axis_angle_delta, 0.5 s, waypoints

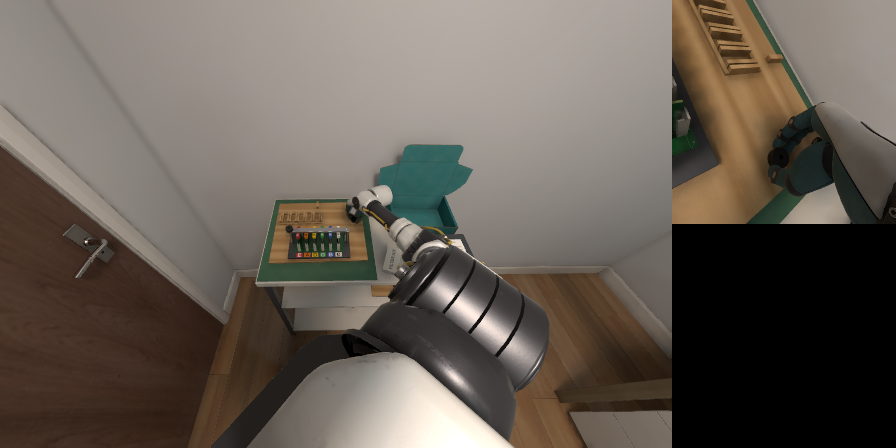R 427 -594 28, 0 0 -100, 98 -20 0, 21, tips 15 27 124, 24 62 126, 6 65 125, -10 40 66, -21 39 59. Base. Head -47 49. Camera 43 -63 753, 44 -48 -76, -74 -68 0

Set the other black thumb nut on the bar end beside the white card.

position: -0.2 0.4 8.9; rotation: -0.24 0.25 0.94 26.2; gripper: 0.3; thumb: 0.1 1.5 -0.3; index: -0.1 -0.4 -0.3; middle: 0.0 -0.6 -0.1; ring: 0.0 0.0 -0.6; little: 0.1 0.1 -0.5
base: 0.0 0.0 0.0
